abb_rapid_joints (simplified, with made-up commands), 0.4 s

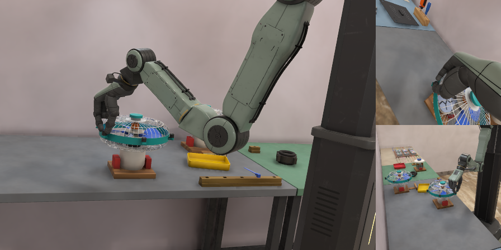R joints -8 13 111 -7 -87 10, 630 77 174, 0 0 -100, 100 -5 0, 4, tips 20 41 147, 21 75 149, 8 52 84, -13 49 75. Torso joints 721. Base. Camera -369 885 466, 62 -76 -20, -75 -65 12
MoveAbsJ [-8.5,12.7,110.8,-6.7,-87.3,9.8], v10, fine, tool0;
g_MoveTo 3.5;
Set_thumb [20.1,40.9,147.2];
Set_index [21.0,74.7,148.7];
Set_middle [8.2,52.3,84.3];
Set_ring [-13.2,48.6,74.9];
Set_torso [721.4];
Set_base [0.0,0.0,0.0];

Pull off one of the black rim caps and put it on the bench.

MoveAbsJ [-7.9,13.5,113.7,-6.4,-90.9,8.9], v60, fine, tool0;
g_MoveTo 15.9;
Set_thumb [19.6,31.3,148.3];
Set_index [19.9,80.9,150.1];
Set_middle [8.2,52.2,88.6];
Set_ring [-13.2,48.6,79.0];
